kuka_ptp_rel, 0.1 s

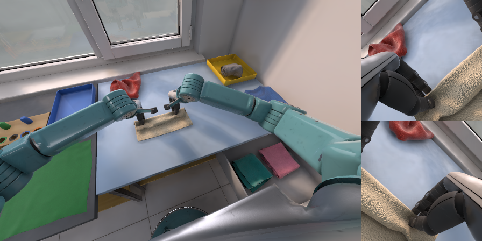R joints 62 33 -58 105 30 -80 55, 583 -135 735, -4 5 -100, 100 5 -4, 1, tips 16 33 125, 21 49 125, 4 49 125. L joints 79 18 -80 94 34 -79 73, 581 19 734, -5 -4 -100, -100 6 5, 5, tips 15 -31 125, 20 -51 126, 3 -51 126. Torso joints 163. Base. Head -20 54. Camera 203 -25 1204, 55 -20 -81, -34 -94 0

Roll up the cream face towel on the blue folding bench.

R: PTP_REL {A1 -1.31, A2 0.87, A3 -0.15, A4 2.09, A5 -3.54, A6 1.32, A7 1.47}
R: GRIP(0.0)
L: PTP_REL {A1 -0.64, A2 0.77, A3 -0.77, A4 2.37, A5 -4.17, A6 -0.04, A7 2.06}
L: GRIP(0.4)
